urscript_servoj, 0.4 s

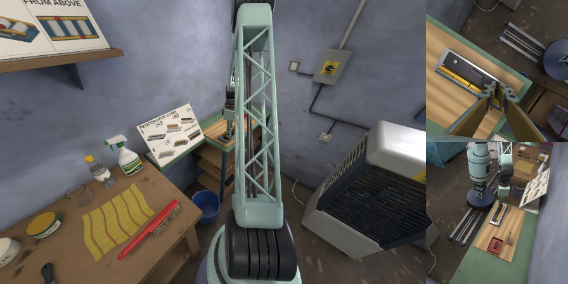R joints 50 44 103 0 33 -75, 530 -599 915, 0 0 -100, -42 91 0, 8. Torso joints 162. Base. Camera 36 147 1600, 50 -57 -65, -75 -66 0
servoj([0.8749, 0.7717, 1.7954, -0.0013, 0.5708, -1.3123])
rq_move(243)
set_torso([0.162])
set_base([0.000, 0.000, 0.0000])

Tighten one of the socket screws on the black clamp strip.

servoj([0.8742, 0.7723, 1.7941, -0.0040, 0.5727, -0.6522])
rq_move(255)
set_base([0.000, 0.000, -0.0001])
